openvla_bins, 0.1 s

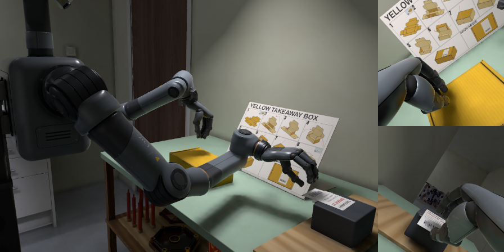R 344 155 852, 53 83 -18, 53 -49 -69, 30, tips 17 24 124, 26 70 125, 6 70 125, -15 70 121. L 49 34 1147, -12 99 6, -85 -7 -53, 5, tips 17 -36 124, 24 -58 125, 6 -57 124, -14 -58 121. Base. Camera 1261, 2 -97 -23

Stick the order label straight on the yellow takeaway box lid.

127 134 130 119 127 121 80 128 126 128 128 128 128 128 128 128 128 128 128 128 128 128 128 128 128 15 128 128 128 128 128 128 128 128 128 128 128 128 128 128 128
